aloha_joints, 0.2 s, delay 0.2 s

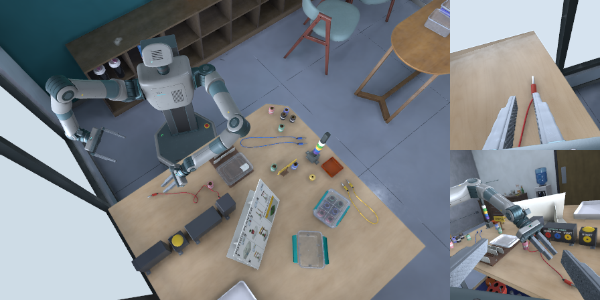R joints 155 26 128 133 64 88 -152, 411 -332 309, 50 84 -21, 78 -54 -33, 128. L joints 102 16 -119 99 -86 15 5, 620 -150 100, 16 -72 -67, -98 -22 0, 28. Torso joints 639. Base. Camera 1199 113 1786, -40 8 -91, 22 97 -2
[1.779, 0.275, -2.081, 1.737, -1.507, 0.262, 0.088, 0.22, 2.710, 0.447, 2.236, 2.330, 1.118, 1.530, -2.657, 1.00, 0.639, 0.000, 0.000, 0.000]

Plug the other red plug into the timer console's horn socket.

[1.559, 0.269, -1.863, 1.584, -1.239, 0.472, -0.453, 0.22, 2.710, 0.448, 2.236, 2.330, 1.117, 1.530, -2.657, 1.00, 0.639, 0.000, 0.000, 0.000]
